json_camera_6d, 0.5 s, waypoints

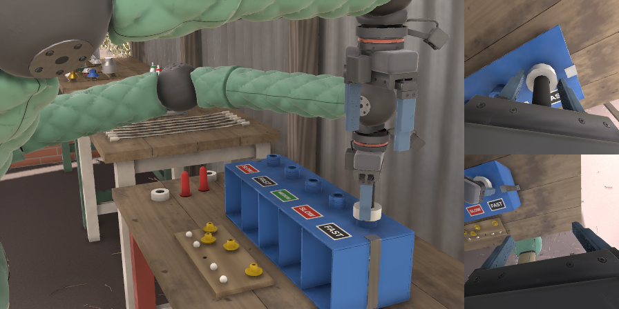R 210 -33 820, 2 96 29, 37 27 -89, 110. L 264 102 1094, 2 96 29, -32 28 -91, 63. Base. Camera 611, -2 -96 -29
{"right": {"position": [0.210, -0.033, 0.820], "rotation": [0.929, -0.125, 0.349, 0.370, 0.266, -0.890], "gripper": 0.110}, "left": {"position": [0.264, 0.102, 1.094], "rotation": [0.948, 0.076, -0.308, -0.317, 0.284, -0.905], "gripper": 0.063}, "base": [0.000, 0.000, 0.000]}

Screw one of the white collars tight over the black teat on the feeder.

{"right": {"position": [0.210, -0.034, 0.820], "rotation": [0.929, -0.127, 0.348, 0.370, 0.265, -0.890], "gripper": 0.110}, "left": {"position": [0.264, 0.101, 1.093], "rotation": [0.691, -0.224, 0.688, 0.723, 0.188, -0.665], "gripper": 0.063}, "base": [0.000, 0.000, 0.000]}
